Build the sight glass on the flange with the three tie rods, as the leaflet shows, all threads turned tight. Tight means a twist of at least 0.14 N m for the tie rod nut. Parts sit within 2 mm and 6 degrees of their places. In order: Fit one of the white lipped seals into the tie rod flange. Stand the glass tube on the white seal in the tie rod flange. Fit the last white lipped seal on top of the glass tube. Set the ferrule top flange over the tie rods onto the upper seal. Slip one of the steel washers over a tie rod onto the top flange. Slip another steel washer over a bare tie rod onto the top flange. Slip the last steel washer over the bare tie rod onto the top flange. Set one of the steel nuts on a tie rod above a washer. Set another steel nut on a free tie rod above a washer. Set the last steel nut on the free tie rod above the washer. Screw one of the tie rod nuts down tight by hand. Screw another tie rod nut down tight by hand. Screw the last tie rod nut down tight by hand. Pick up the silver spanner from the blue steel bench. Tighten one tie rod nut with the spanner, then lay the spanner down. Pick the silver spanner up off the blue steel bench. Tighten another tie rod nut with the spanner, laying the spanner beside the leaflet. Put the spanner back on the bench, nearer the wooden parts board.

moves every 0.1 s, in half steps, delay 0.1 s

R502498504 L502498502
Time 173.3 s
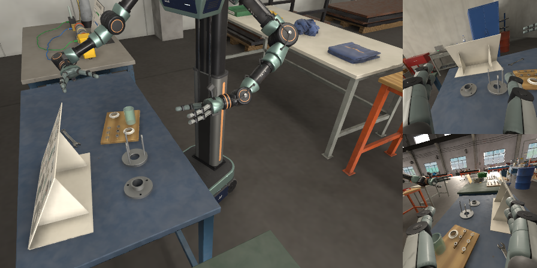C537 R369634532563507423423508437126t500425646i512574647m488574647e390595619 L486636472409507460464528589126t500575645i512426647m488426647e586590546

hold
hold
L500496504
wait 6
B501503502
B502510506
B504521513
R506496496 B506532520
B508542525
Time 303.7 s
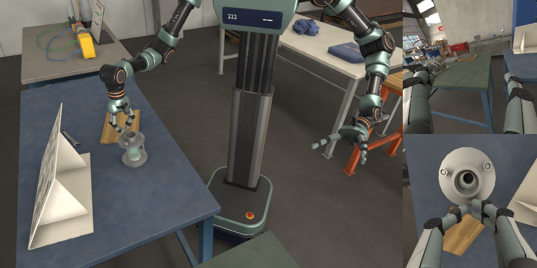C537 R422663486500600500424500435005t500488646i512510647m488510646e457608558 L607636419430507429433528569126t500575645i512426647m488426647e672590524

R498520500500444500500
R500516502500498500500
R502508506500570500500t500501500
R504504506500606500500t500503500i500497499
R506502504500614500500t500505499i500495498
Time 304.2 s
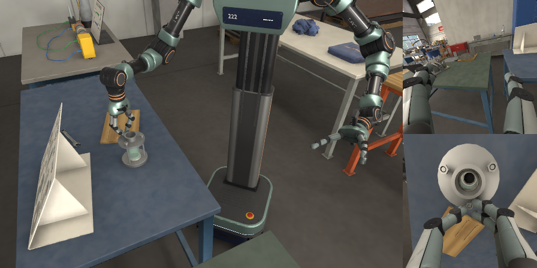C537 R422666486500600500429500429006t500488646i512511647m488510646e457609557 L607636419430507429433528569126t500575645i512426647m488426647e672590524

R506500502500616500500t500507499i500493497
R506498502500612500500t500508498i500492497
R504492502500570500500t500509497i500490496
R500486502500510500500
R496486502500450502500
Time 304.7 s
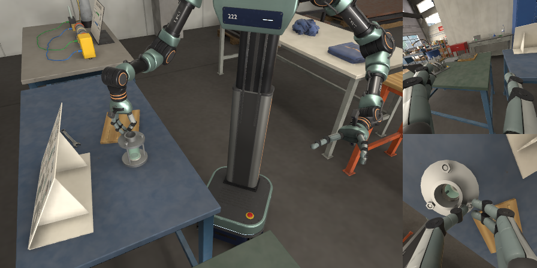C537 R424666487500600500402500522005t500489647i512511647m488510646e458609558 L607636419430507429433528569126t500575645i512426647m488426647e672590524

R494492502498410502500
R496498502500390500500t500493501i500503502
R496498500500388500500t500489501i500506502
R496504498500392500500t500488501i500508503
R496512498500408500500t500498500i500503501
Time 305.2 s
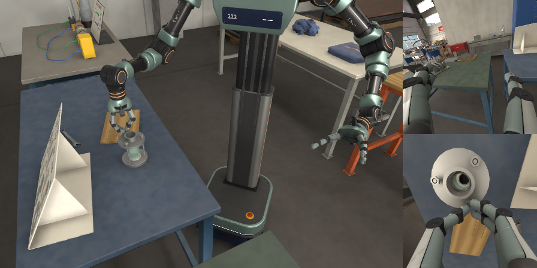C537 R422664487500600500409500459001t500491645i512508646m488510646e457609558 L607636419430507429433528569126t500575645i512426647m488426647e672590524

R500514500500460500500t500504500i500499500
R502506504500538500500i500497499
R504500506500592500500t500505500i500497499
R506500506500612500500t500507499i500495498
R506500504500616500500t500509498i500493497
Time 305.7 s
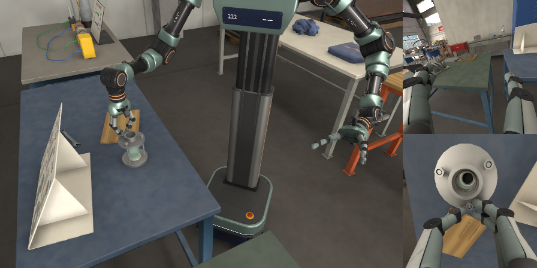C537 R422666486500600500417500444007t500487646i512512648m488510646e458609558 L607636419430507429433528569126t500575645i512426647m488426647e672590524

R506498502500614500500t500510497i500492496
R504494502500596500500t500510496i500490495
R500488502500538500500t500510495i500488494
R496484502498478500500t500509494i500485493
R494486502498428500500
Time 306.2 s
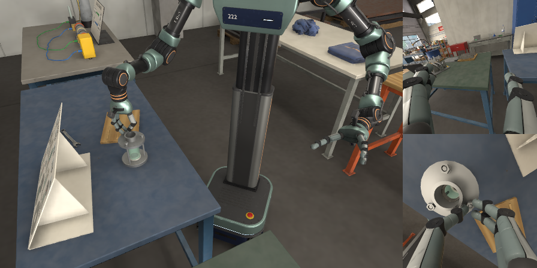C537 R424666487500600500403500524004t500490646i512512647m488510646e458609558 L607636419430507429433528569126t500575645i512426647m488426647e672590524

R496496504500398500500t500495502i500502502
R496498500500386500500t500491504i500504503
R496500498500388500500t500487506i500506504
R496506498500400500500t500496502i500503502
R498514500500426500500t500502499i500499499
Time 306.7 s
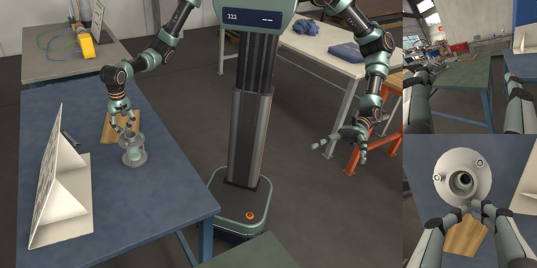C537 R422664486500600500419500441007t500486647i512511648m488510646e457609558 L607636419430507429433528569126t500575645i512426647m488426647e672590524

R502510502500496500500t500505497
R504504506500570500500t500504498
R504500506500606500500t500506497i500497497
R506500504500616500500t500508497i500495497
R506498502500614500500t500510496i500493496
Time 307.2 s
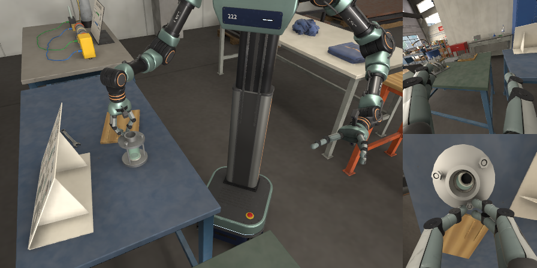C537 R422666486500600500417500445007t500487646i512511647m488510646e458609558 L607636419430507429433528569126t500575645i512426647m488426647e672590524

R506496502500610500500t500511496i500492497
R502490502500572500500i500490497
R498484502500510502500t500511497i500487497
R496484502498450502500
R494490504498408500500
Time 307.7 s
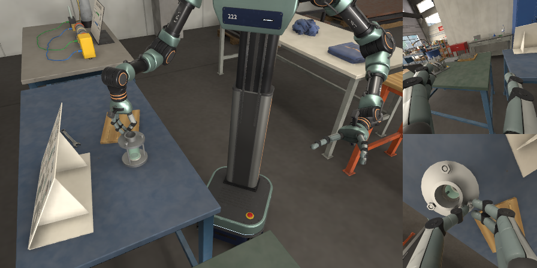C537 R424665487500600500402500522002t500491645i512511647m488510646e458609558 L607636419430507429433528569126t500575645i512426647m488426647e672590524

R494498502500390500500t500492502i500503500
R494500500500386500500t500486502i500504499
R496504498500392500500t500482501i500506499
R498512500500406500500t500494500i500503500
R500512502500458500500t500504500i500500501
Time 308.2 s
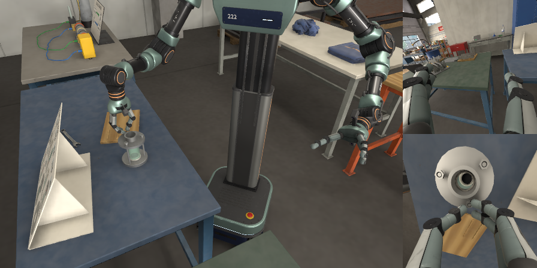C537 R422664486500600500424500435010t500483646i512511646m488510646e457609558 L607636419430507429433528569126t500575645i512426647m488426647e672590524

R502506504500538500500t500509500i500498501
R504502506500594500500i500496500
R506500506500612500500t500505499i500495500
R506500504500614500500t500507498i500493499
R506498502500614500500t500508497i500491497
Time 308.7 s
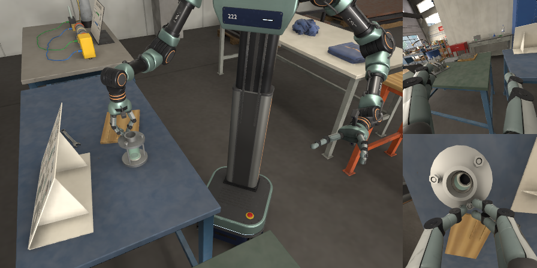C537 R423666487500600500407500463007t500487646i512512648m488510646e458609558 L607636419430507429433528569126t500575645i512426647m488426647e672590524

R504496502500596500500t500510496i500490496
R502490502500542500500t500511495i500489494
R500484502500480500500t500512494i500488493
R496486502500428500500
R496494502500398500500i500490494
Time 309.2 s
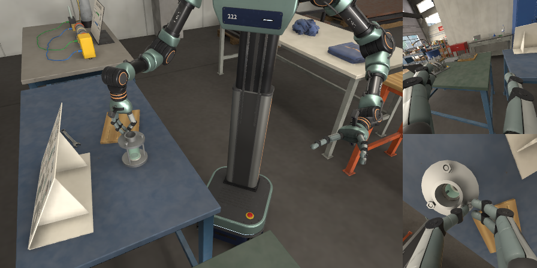C537 R423665487500600500401500516000t500493644i512508646m488510646e458609559 L607636419430507429433528569126t500575645i512426647m488426647e672590524

R494494500500386500500
R496492500500392500500
R498494500500432500500t500492504i500505504
R500496502500474500500
Ri500505503
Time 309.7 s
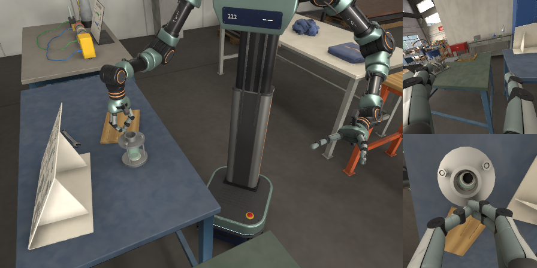C537 R422663486500600500424500435000t500496642i512505644m488510646e457609558 L607636419430507429433528569126t500575645i512426647m488426647e672590524

R500500502t500497501
hold
hold
hold
R498510502498468500500
R496520500498450500500
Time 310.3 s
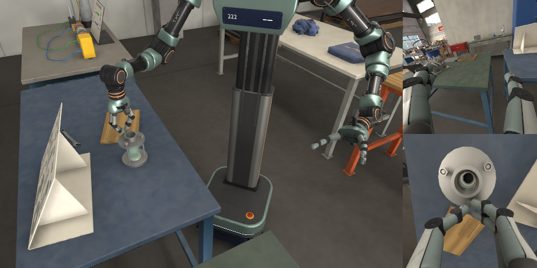C537 R422663486500600500425500434004t500489645i512510647m488510646e457609558 L607636419430507429433528569126t500575645i512426647m488426647e672590524

R500516502500502500500
R502508504500574500500t500501500
R504506504500608500500t500503500i500498500
R506502504500616500500t500505499i500496499
R506500502500614500500t500507499i500494499
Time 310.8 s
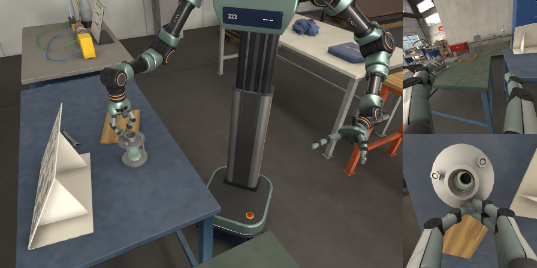C537 R422666487500600500410500455007t500487646i512511647m488510646e458609558 L607636419430507429433528569126t500575645i512426647m488426647e672590524

R506500500500616500500t500509497i500492498
R502494500500572500500i500491497
R498486502498512500500
R496486502498452500500
R494490502500410500500
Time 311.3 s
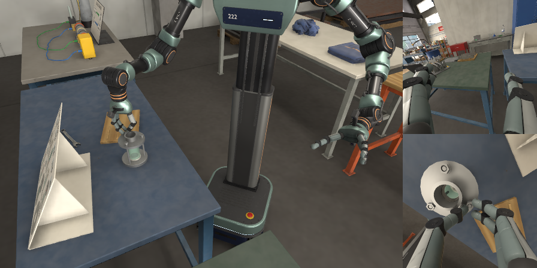C537 R423665487500600500403500522005t500489646i512511648m488510646e458609558 L607636419430507429433528569126t500575645i512426647m488426647e672590524

R494498502500390500500t500495501i500503500
R494498500500388500500t500491502i500505501
R496502500500394502500t500487502i500508501
R498512498500406502500t500491502i500503501
R500514500500458500500t500501500i500499500
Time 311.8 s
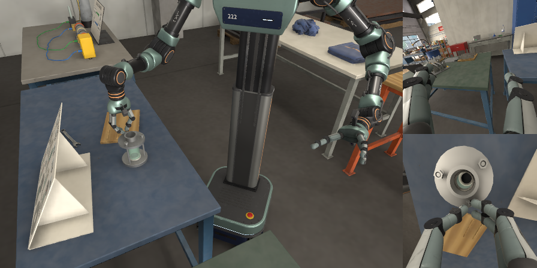C537 R422665486500600500424500435007t500486646i512511647m488510646e457609558 L607636419430507429433528569126t500575645i512426647m488426647e672590524

R502506504500540500500t500506499
R504502506500594500500t500509498
R506502504498614500500t500512497i500497499
R506500502498616500500t500513497i500495499
R504500502500618500500t500514496i500493498
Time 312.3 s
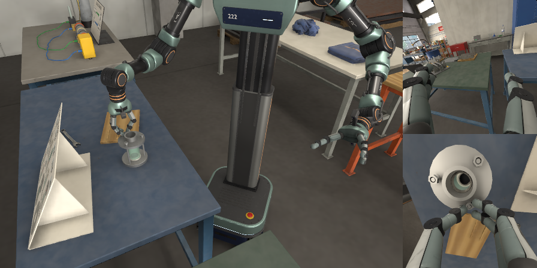C537 R423666487500600500407500464006t500488646i512512647m488510646e458609558 L607636419430507429433528569126t500575645i512426647m488426647e672590524

R502496500500596500500t500513495i500491497
R498490500500542500500i500488495
R494486502500482500500t500510493i500485494
R492486501498430500500t500509492i500482492
R492494503498398500500
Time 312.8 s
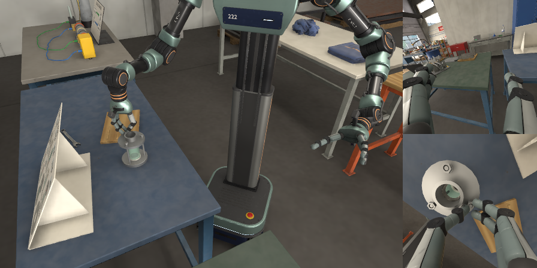C537 R424665486500600500402500517000t500493645i512511647m488510646e458609558 L607636419430507429433528569126t500575645i512426647m488426647e672590524

R494498502500386500500
R498500500500388500500t500492505i500505501
R502506498500400500500t500491506i500509503
R502512500500426500500i500513504
R504516504500498500500t500486508i500504502
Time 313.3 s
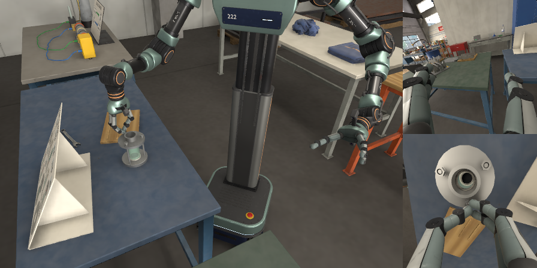C537 R421664486500600499429499430000t500496642i512509646m488510646e457608558 L607636419430507429433528569126t500575645i512426647m488426647e672590524

R504516506500572498500t500481509i500498499
R506516506500608498500t500477509i500495498
R508518507502616498500t500472509i500496499
R512520507502616496500t500468508
R514518505500616496500t500466508
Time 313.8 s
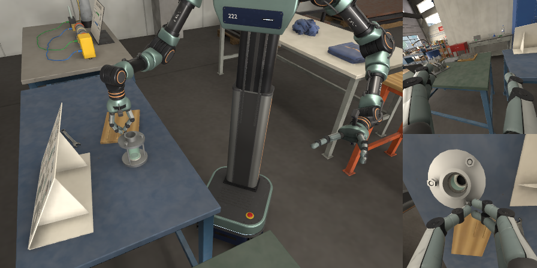C537 R421664486499600499404499474000t500493644i512511647m488510646e457609558 L607636419430507429433528569126t500575645i512426647m488426647e672590524

R510512503500574498500t500481504
R504494500500512500500t500511497i500499499
R500492498500452502500t500527491
R496492498500412502500t500533489
R496494500500392500500t500519492
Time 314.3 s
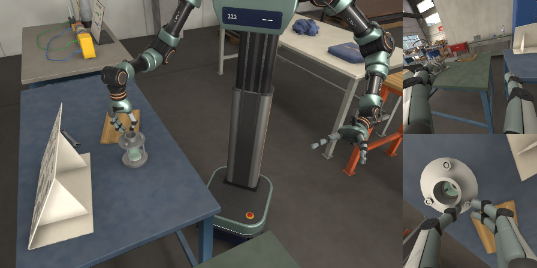C537 R423665487500600500400500509012t500481648i512510646m488510646e457609558 L607636419430507429433528569126t500575645i512426647m488426647e672590524

R494496500500386500500t500506497
R492502499500394502500t500499500i500500501
R492512499500406502500t500494503
R498514500500460500500t500489505
R500516504500538498500t500484506
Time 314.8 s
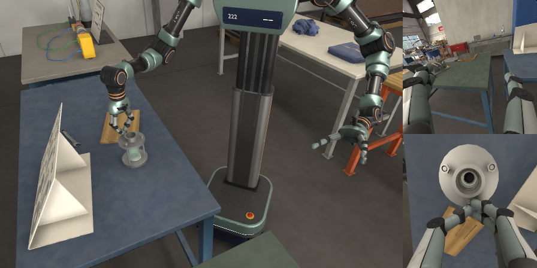C537 R422665486500600500429500429000t500496642i512510647m488510646e457609557 L607636419430507429433528569126t500575645i512426647m488426647e672590524

R502516506500594498500t500479508
R505516508500612498500t500474509
R507516509500616498500t500474508
R512518507502616498500t500473508
R514516507502598498500t500475506
